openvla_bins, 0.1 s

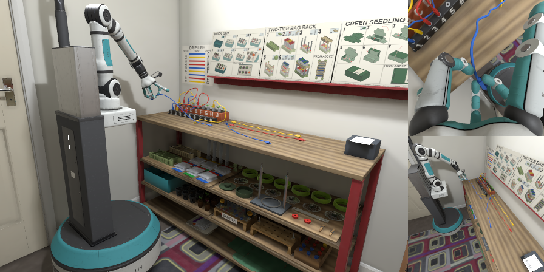R -318 -262 1743, 44 81 38, -65 58 -50, 22, tips 0 -18 133, 112 -36 130, 12 15 133, -12 15 133, -113 -37 129. Base. Camera 1173, 2 -96 -27

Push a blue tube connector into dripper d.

120 119 140 139 119 118 12 128 128 128 128 128 128 128 128 128 128 128 128 128 128 128 128 128 128
